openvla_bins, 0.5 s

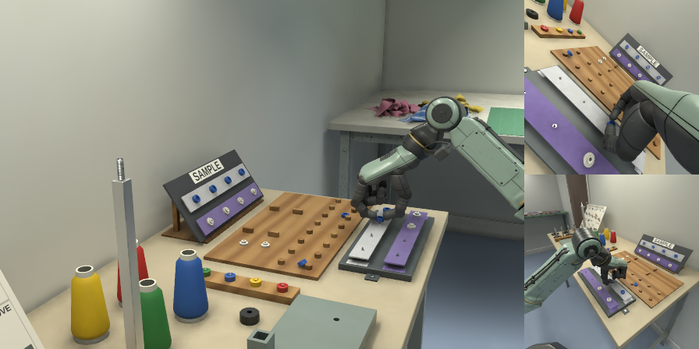R 251 97 1208, 1 96 29, -98 -5 20, 4, tips 23 38 129, 24 68 131, 8 53 80, -13 50 72. Camera 1272, -1 -96 -28

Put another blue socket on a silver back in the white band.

128 132 129 128 128 128 0 128 128 128 128 128 128 128 128 128 128 128 128
